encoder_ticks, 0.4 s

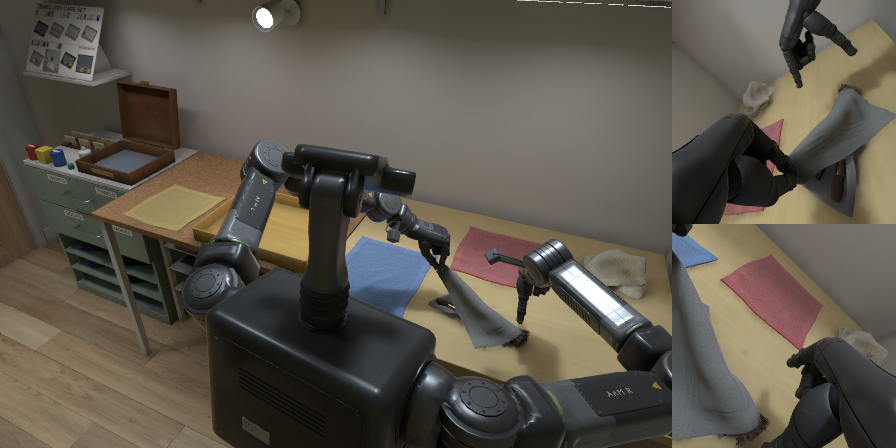R joints 90 48 -82 101 60 -66 45, 581 -189 863, 0 0 -100, 98 21 0, 70, tips 15 -12 123, 15 102 125, 6 44 75, -10 40 67, -21 39 60. L joints 119 25 -132 84 -14 17 120, 600 24 871, 12 -23 -97, -45 85 -26, 0, tips 14 -42 124, 20 -50 125, 7 -45 63, -10 -43 56, -22 -42 51. Torso joints 199. Base. Camera -337 -272 1602, 71 46 -54, 54 -84 -1
3073,2594,1118,3202,2729,1297,2563,70,15,-12,123,15,102,125,6,44,75,-10,40,67,-21,39,60,3403,2329,547,3005,1889,2237,3418,0,14,-42,124,20,-50,125,7,-45,63,-10,-43,56,-22,-42,51,199,0,0,2048

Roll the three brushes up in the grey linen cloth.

3065,2597,1118,3219,2723,1309,2558,48,15,6,124,15,92,125,6,44,75,-10,40,67,-21,39,61,3405,2329,546,3009,1889,2234,3419,0,16,-60,117,19,-33,118,7,-45,63,-11,-43,56,-21,-42,51,199,0,0,2048
